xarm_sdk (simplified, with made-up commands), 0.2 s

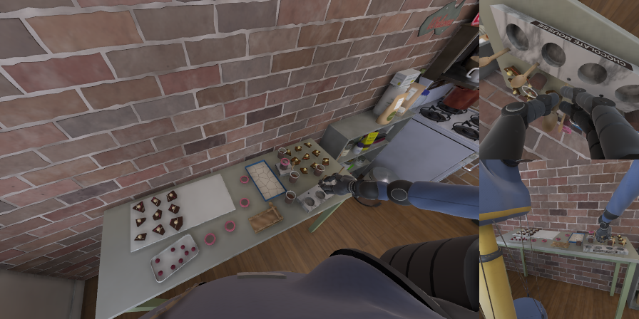R 541 -586 96, 66 6 -75, -48 80 -35, 0, tips 0 -11 176, 15 11 178, -15 11 179. Base. Camera 129 -26 883, 64 -12 -76, -19 -98 -1
arm.set_servo_cartesian([540.6, -586.3, 96.0, -154.8, 33.8, -134.1])
arm.set_gripper_position(0)
arm.move_thumb(0.0, -11.4, 176.5)
arm.move_index(15.2, 10.6, 177.8)
arm.move_middle(-15.2, 10.8, 178.5)
base.move(0.0, 0.0, 0.0)

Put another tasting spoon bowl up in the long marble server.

arm.set_servo_cartesian([540.6, -587.2, 94.4, -154.8, 33.7, -134.1])
arm.set_gripper_position(2)
arm.move_thumb(0.0, -10.0, 175.9)
arm.move_index(15.2, 10.7, 177.8)
arm.move_middle(-15.2, 7.9, 177.9)
base.move(-0.1, 0.0, 0.0)
